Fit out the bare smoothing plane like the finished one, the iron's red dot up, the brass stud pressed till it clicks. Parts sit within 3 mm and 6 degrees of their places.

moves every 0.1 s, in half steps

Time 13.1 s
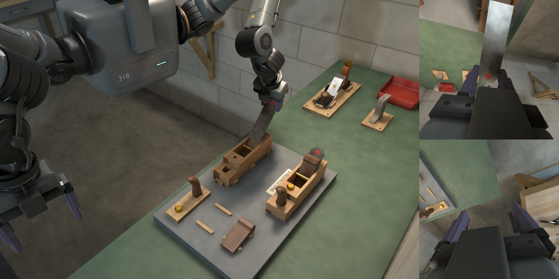C541 R428625332500600500423500437094e378546389 L548657474518590540418490557044e547549504

L498508493
L498508493
L499512494495506496500
L498514493492510494500
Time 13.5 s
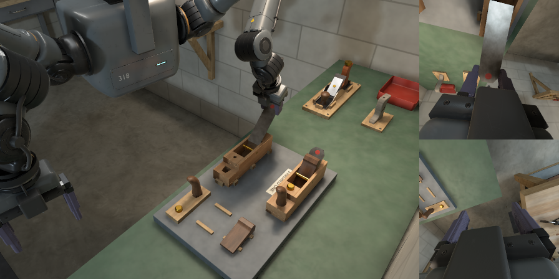C541 R428625332500600500423500437094e378546389 L548659473518590540419491558044e547551502

L490520490491512493500
L485528483492512491500
L480538477495508493500
L475542470
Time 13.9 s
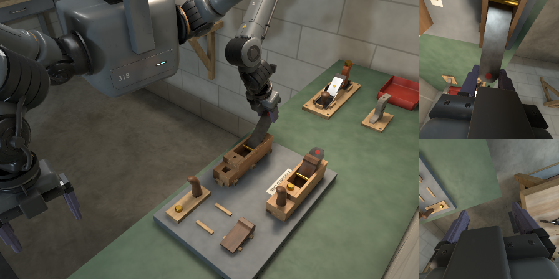C541 R428625332500600500423500437094e378546389 L545666470528590532424500565044e547553497

L478536473
L483528479
L488518486
L493510492e493502487
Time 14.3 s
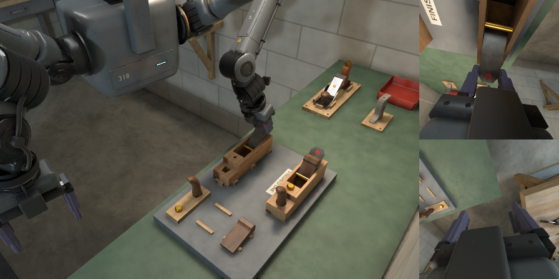C541 R428625332500600500423500437094e378546389 L541673465528590532424500565044e546558489

L497504498
hold
hold
hold
L500500500500500500510
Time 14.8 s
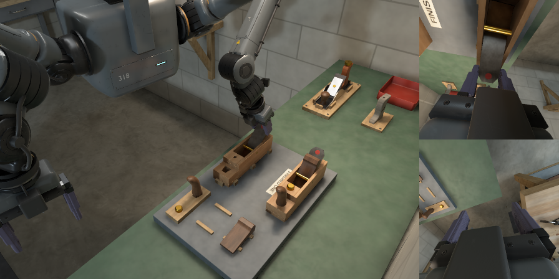C541 R428625332500600500423500437094e378546389 L541673465528590532424500565044e545558488

hold
hold
hold
hold
hold
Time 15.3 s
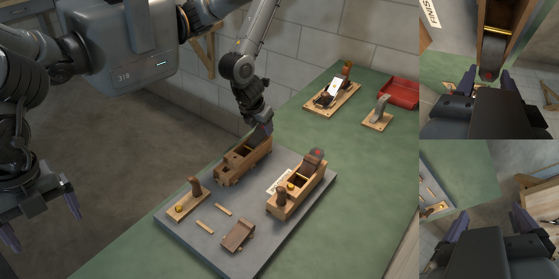C541 R428625332500600500423500437094e378546389 L541673465528590532424500565054e545558488

L498488496500500500503
L493478489499500502506
L487470464493500505500
L481468440490500510500
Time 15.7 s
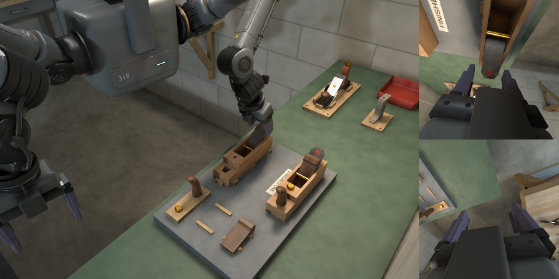C541 R428625332500600500423500437094e378546389 L538668459525592529424500565060e544556490

L479474417484500513500
L477484403479500517500
L475488396477500520500
L478490396477500520500e516530490
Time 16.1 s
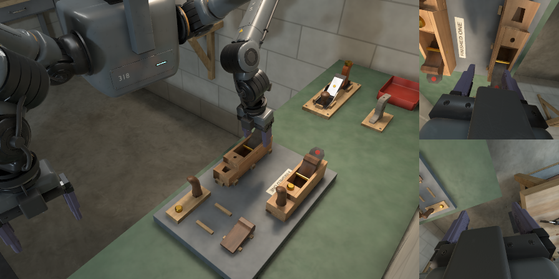C541 R428625332500600500423500437094e378546389 L533664438512598515424500565060e545557488

L481494395478500518500
L482498397478500518500
L481502395479500517500
L483508395480500515500
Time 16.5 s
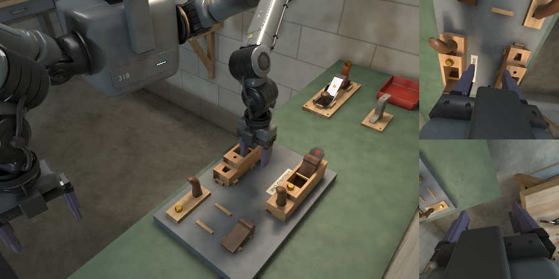C541 R428625332500600500423500437094e378546389 L529664415499600500424500565060e546564483

L486510395480500515500
L488510396480500515500
L486512398479500517500e487536462
L486520402480500515500
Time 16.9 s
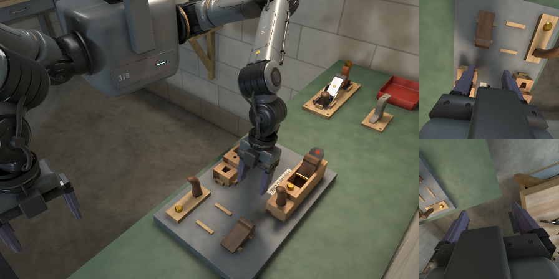C541 R428625332500600500423500437094e378546389 L525667392487598485424499565060e543572475

L490540426487500510500
L493558451493500505500
L497554475
L499536492
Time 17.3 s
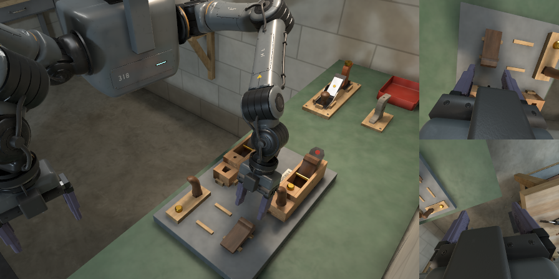C541 R428625332500600500423500437094e378546389 L524677382483597481424499565060e540582467

L500516497
hold
L500500500
hold
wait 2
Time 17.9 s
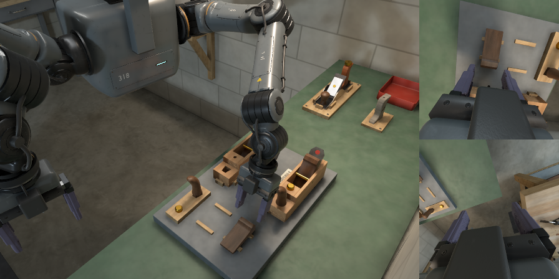C541 R428625332500600500423500437094e378546389 L524678382483597481424500565060e540584467

L498508499
L497518498
L492534494
L490544490
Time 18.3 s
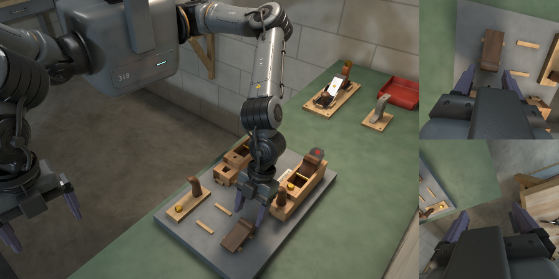C541 R428625332500600500423500437094e378546389 L523684381483597481424499565060e540586465

L492546491
L495538493
L495526496497500500500
L497516498
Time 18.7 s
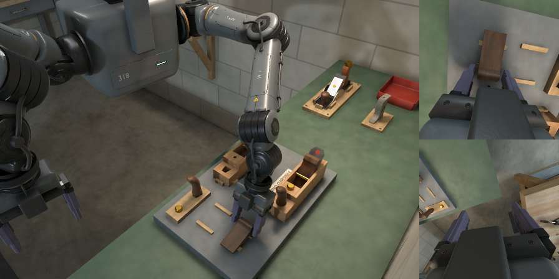C541 R428625332500600500423500437094e378546389 L521691380483597480424500565060e538592463

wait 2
L500500500500500500460
L500500500500500500460
L500500500500500500460
hold
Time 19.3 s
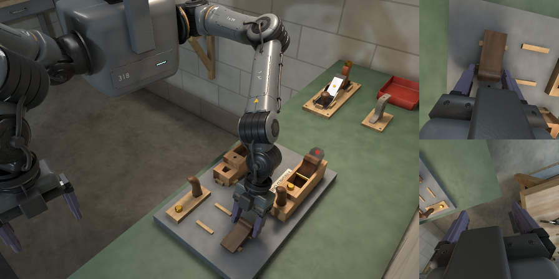C541 R428625332500600500423500437094e378546389 L521692380483596480424500565054e538593463

L500500500500500500460
L500500500500500500460
L500500500500500500490
L500500500501500498490
L500500500501500498490
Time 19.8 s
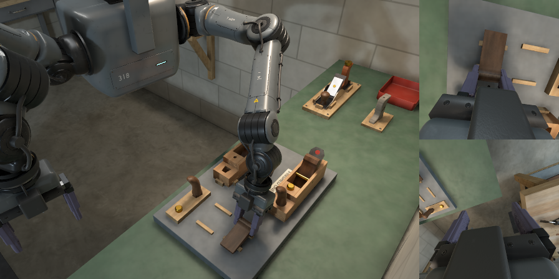C541 R428625332500600500423500437094e378546389 L521691380483597480424500565043e538593463

L500502500500500500500
hold
hold
hold
hold
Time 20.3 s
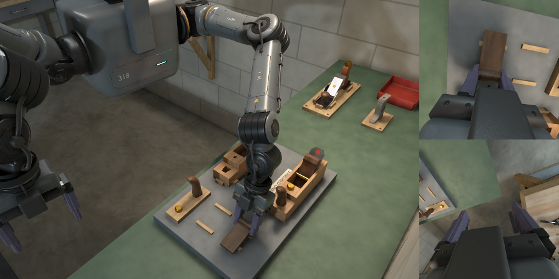C541 R428625332500600500423500437094e378546389 L521692379483597480424500565043e538593463

L500488500
L499470504e499472504
L495448519504500498500
L492434539509500495500
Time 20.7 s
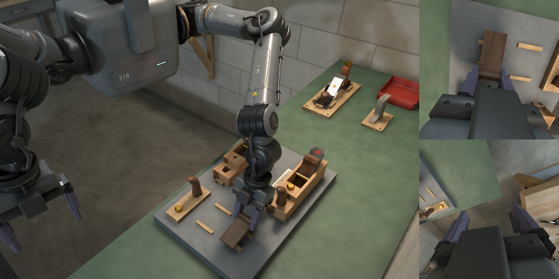C541 R428625332500600500423500437094e378546389 L521685381484597482424500565043e539587464

L490430561513498493500
L492434578517498491500
L504444592521500489500
L516456599524498489500e502442532
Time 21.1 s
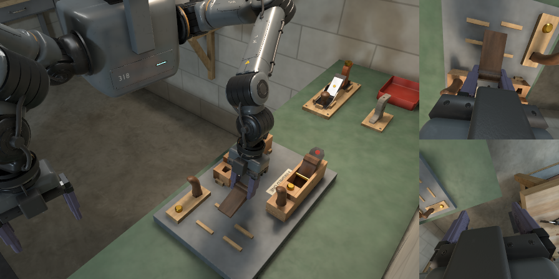C541 R428625332500600500423500437094e378546389 L520671398491599493424498564043e541574471

L525466604526498487500e501446531
L529470605527498485500e502454532
L531472606526498487500e502460532
L531472606524498486500
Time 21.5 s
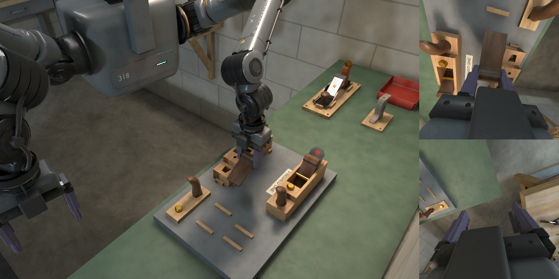C541 R428625332500600500423500437094e378546389 L527664421502599511422494562043e542563479

L531472606525498484500
L531472606527498485500
L531472606526498487500e495466529
L534476606526498487500e481454528
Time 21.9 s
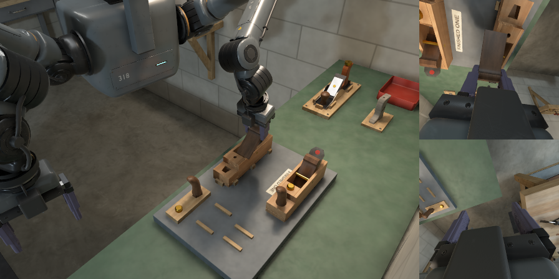C541 R428625332500600500423500437094e378546389 L533658444512595529420492560043e542556487

L538490604524498486500e486464524
L539504599523498487500e501486521
L535516581517498491500e510502513
L527522557513500493500
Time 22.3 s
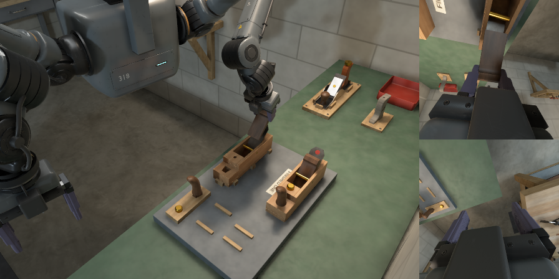C541 R428625332500600500423500437094e378546389 L542658465520588543419490557043e542552492

L510526526
L496526502
hold
L500504497
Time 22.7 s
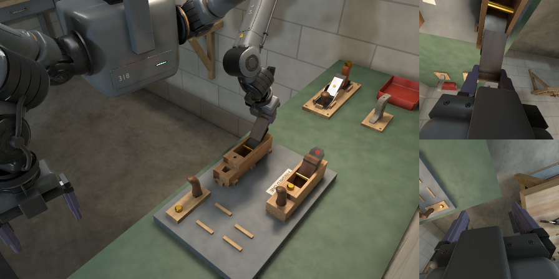C541 R428625332500600500423500437094e378546389 L543663467522586546419490558043e543554489

hold
hold
L498502496
L497506495500498500500
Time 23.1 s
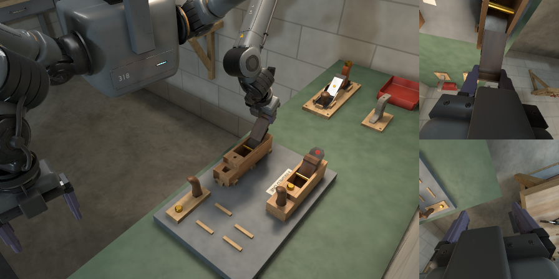C541 R428625332500600500423500437094e378546389 L543663467522586546419490558043e543555489

L496510492
L498510493498502499500
L497510495497506495500
L495512493492510491500
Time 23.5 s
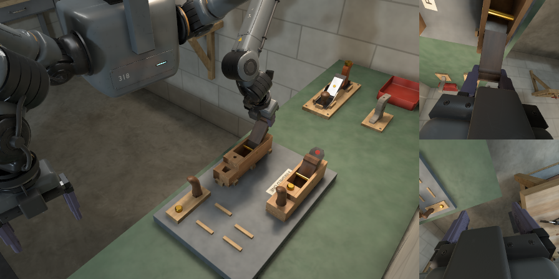C541 R428625332500600500423500437094e378546389 L542666466524586545419492559043e543556487

L490520490492512491500
L487526484493512492500
L480532480
L479534475498502499500
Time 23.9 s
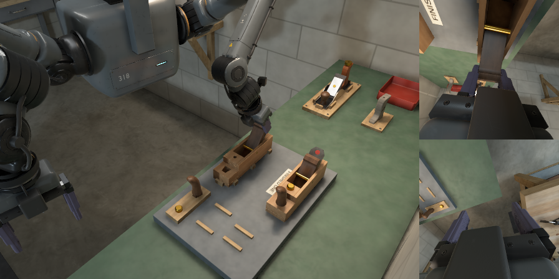C541 R428625332500600500423500437094e378546389 L539671463532587538424499565043e541559482

L483528479
L490518487
L493512492e493504487
L494510495
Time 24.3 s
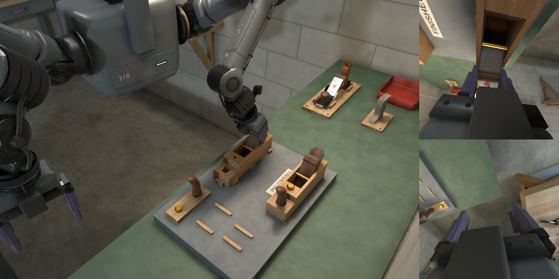C541 R428625332500600500423500437094e378546389 L536676459532587538424500565043e539562477

L495508496
hold
hold
L497504498500500500510
L498502499
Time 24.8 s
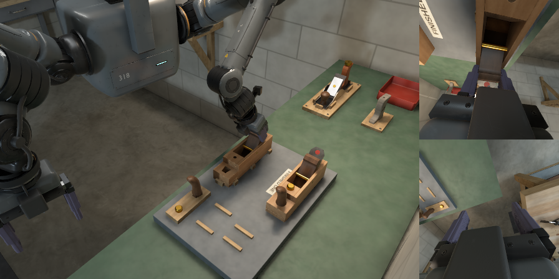C541 R428625332500600500423500437094e378546389 L536676459532587538424500565043e539562477

hold
hold
hold
hold
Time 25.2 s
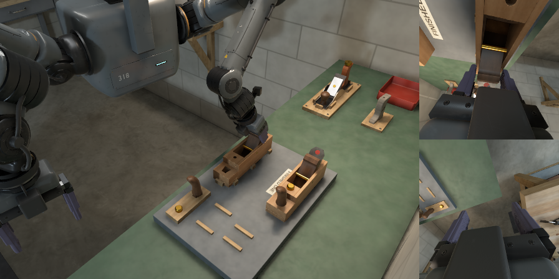C541 R428625332500600500423500437094e378546389 L536676459532587538424500565053e539562477

hold
hold
hold
L497488495
L490474487
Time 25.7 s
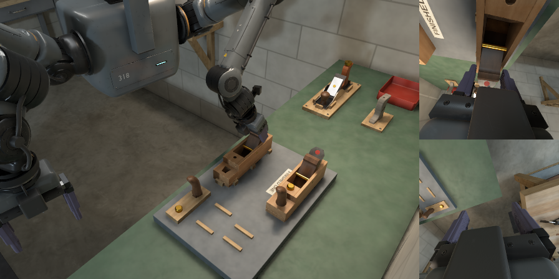C541 R428625332500600500423500437094e378546389 L536674458533587538424500565053e539561477

L475462470498500503500
L459456455492500507497
L443468437484500513500
L430484427478500518495e493494499
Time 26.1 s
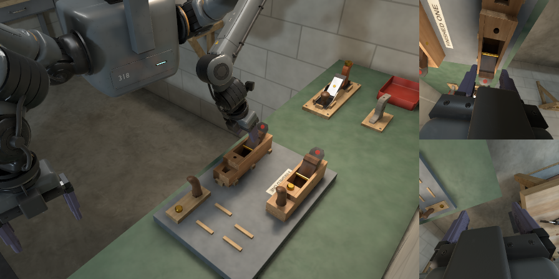C541 R428625332500600500423500437094e378546389 L525667447526592530424500565048e536557477

L425492421477500520500e495500496
L424492419475500521500e497506495
L424492419475498521500e501510493
L425492421477498520497e500512487
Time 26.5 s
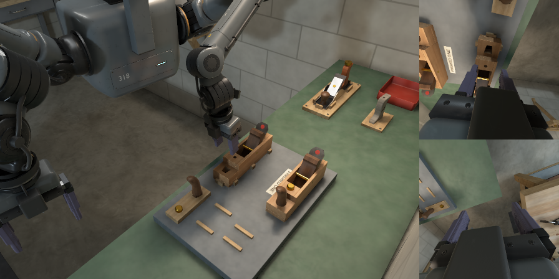C541 R428625332500600500423500437094e378546389 L508665429511599513424500565045e535558476

L425496421479500517500e490518477
L427502422483500515500e480522467
L430510427487500510500e469524458
L438512436492500507500e462522457
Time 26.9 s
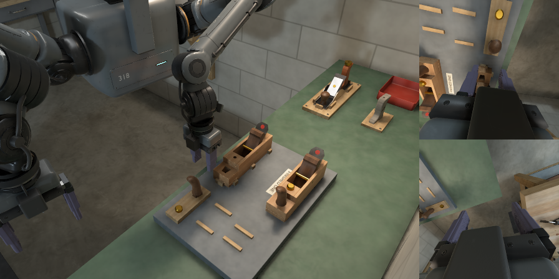C541 R428625332500600500423500437094e378546389 L492666413502600502424500565045e530562469

L456512455
L475508473496500502500
L489504489
hold
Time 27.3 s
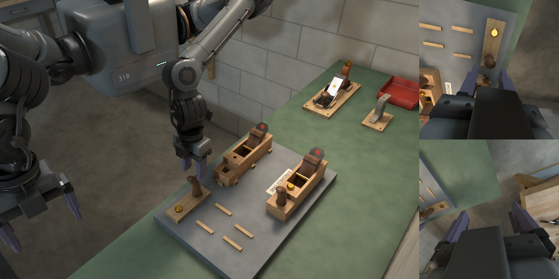C541 R428625332500600500423500437094e378546389 L487667408500600500424500565045e525565464

L500500500
hold
L500502500
L500514500
L500528500
L500548500
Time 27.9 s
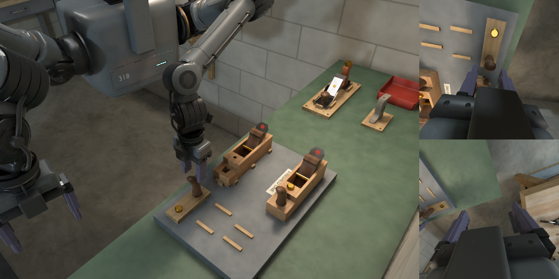C541 R428625332500600500423500437094e378546389 L487670408500600500424500565045e525567463

L500564500
L502568501e495534481
L500560500500502500500e494532482
L500542500
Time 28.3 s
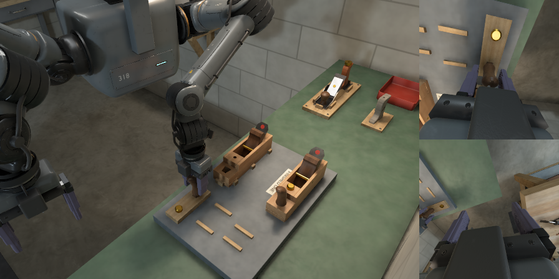C541 R428625332500600500423500437094e378546389 L487684408500600500424500565045e525575459

L500526500500500500500
L502510501
L500502500
L500500500
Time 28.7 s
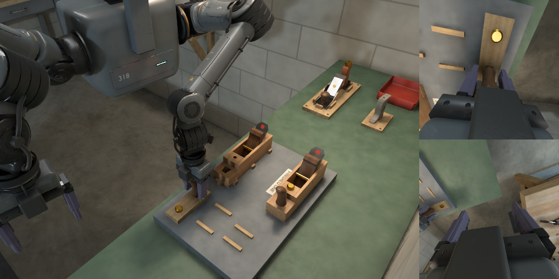C541 R428625332500600500423500437094e378546389 L487688408500600500424500565045e525578458

L500500500500500500460
L500500500500500500460
L500500500500500500460
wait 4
L500500500500500500460
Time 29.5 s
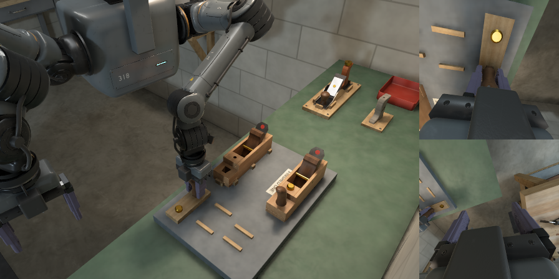C541 R428625332500600500423500437094e378546389 L487688408500600500424500565030e525578458

hold
hold
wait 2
L500488500
L502472501
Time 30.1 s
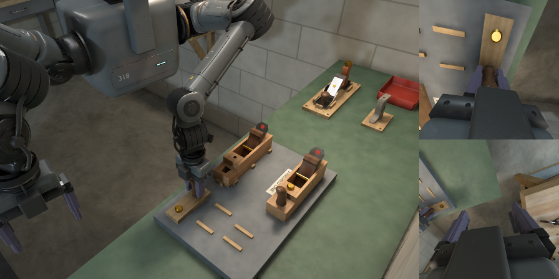C541 R428625332500600500423500437094e378546389 L487686408500600500424500565030e525577458

L505454504
L511444511
L532448530e529458538
L553462549e546462552
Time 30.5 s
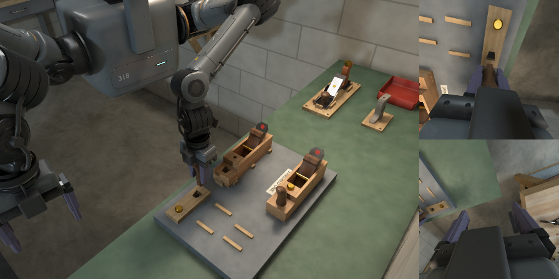C541 R428625332500600500423500437094e378546389 L492675413500600500424500565030e529570464

L567480560e557474560
L572494564e559484561
L562500557e551490555
L549504544e537496544
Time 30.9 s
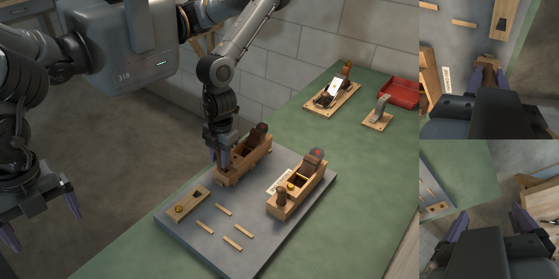C541 R428625332500600500423500437094e378546389 L506674425500600500424500565030e542565477

L529516525
L511522509
L502514501
hold
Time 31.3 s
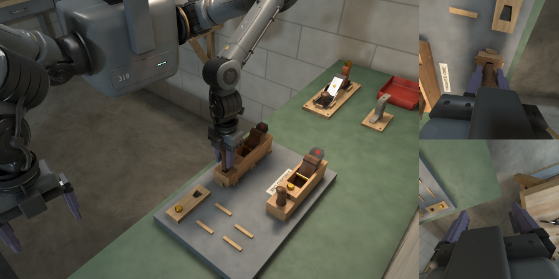C541 R428625332500600500423500437094e378546389 L509677428500600500424500565030e545567479

hold
hold
L500500497
L500504497
L500510500
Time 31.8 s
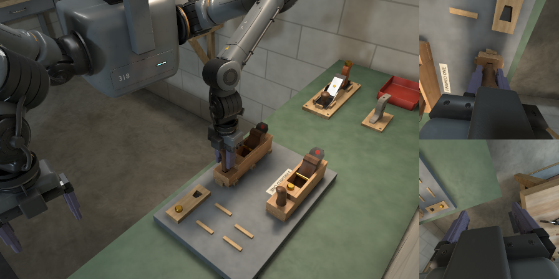C541 R428625332500600500423500437094e378546389 L509677427500600500424500565030e545567479

L500512500
L500510500
L500510500
L500510500
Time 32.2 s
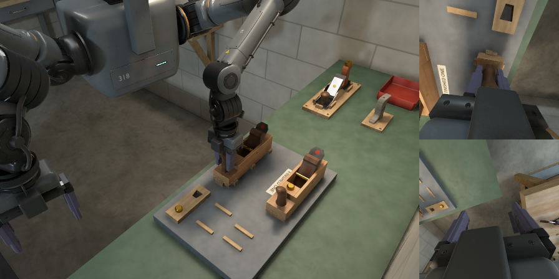C541 R428625332500600500423500437094e378546389 L509680427500600500424500565030e545569478

L500510500
L500510500
L500510500
L500510500
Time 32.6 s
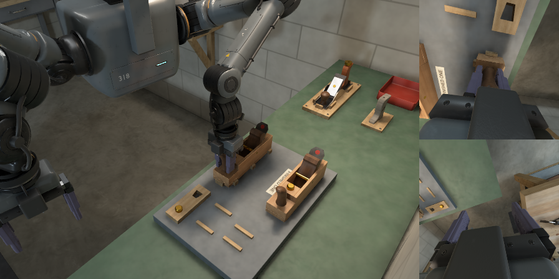C541 R428625332500600500423500437094e378546389 L509682427500600500424500565030e545570477

L500510500
L500510500
L500510500
L500508500
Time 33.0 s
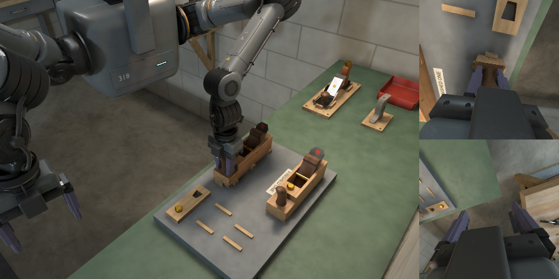C541 R428625332500600500423500437094e378546389 L509684427500600500424500565030e545572477

L500504500
L500502500
hold
hold
L500500500500500500514
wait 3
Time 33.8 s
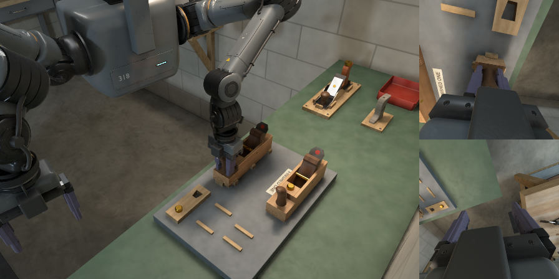C541 R428625332500600500423500437094e378546389 L509685427500600500424500565030e545573476

hold
hold
hold
hold
hold
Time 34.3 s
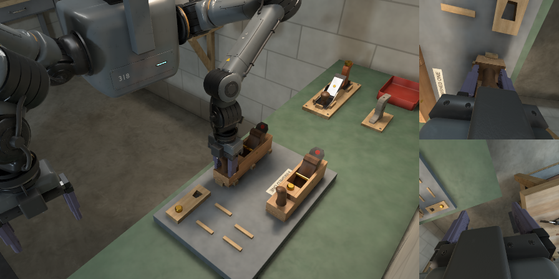C541 R428625332500600500423500437094e378546389 L509685427500600500424500565044e545573476

L498488499
L493474492
L474470469e470480479
L451474443500500500497
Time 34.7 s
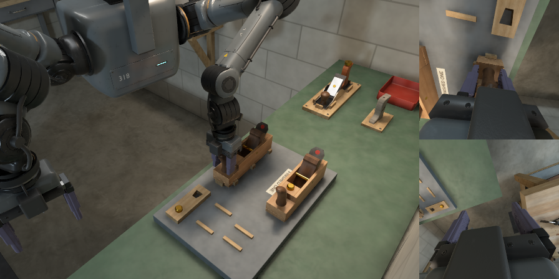C541 R428625332500600500423500437094e378546389 L506680425500600500424500565044e542570475

L435480428
L429488426
L423494427e425510441
L419498428498500499497
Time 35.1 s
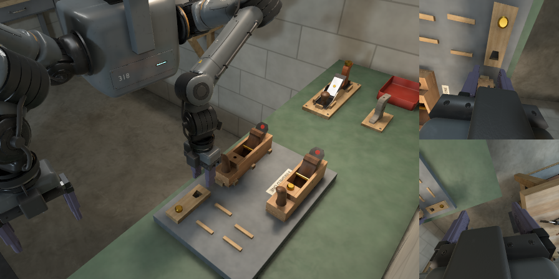C541 R428625332500600500423500437094e378546389 L491677409500600501424499565041e528571462

L426504432
L436510439
L455514457
L475514473
